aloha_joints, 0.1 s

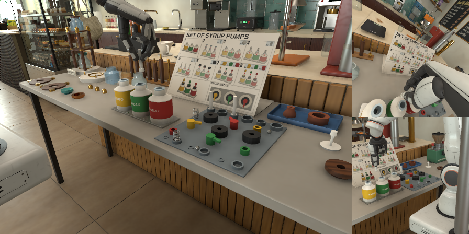R joints -12 3 116 -57 51 65, 608 18 209, 2 -1 -100, 78 -62 2, 1, tips 21 54 176, 34 75 178, 9 77 178, -14 61 80, -31 59 72. Torso joints 472. Base. Camera 19 -576 338, 73 55 -41, 59 -81 -4
[-0.203, 0.044, 2.025, -0.994, 0.886, 1.129, 0.00, 0.021, 0.054, 0.176, 0.034, 0.075, 0.178, 0.009, 0.077, 0.178, -0.014, 0.061, 0.080, -0.031, 0.059, 0.072, 0.472, 0.000, 0.000, 0.000]

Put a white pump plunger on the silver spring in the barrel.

[-0.317, 0.061, 2.021, -1.020, 0.957, 1.207, 0.00, 0.022, 0.060, 0.175, 0.033, 0.072, 0.177, 0.009, 0.074, 0.176, -0.014, 0.061, 0.079, -0.031, 0.059, 0.072, 0.472, 0.000, 0.000, 0.000]
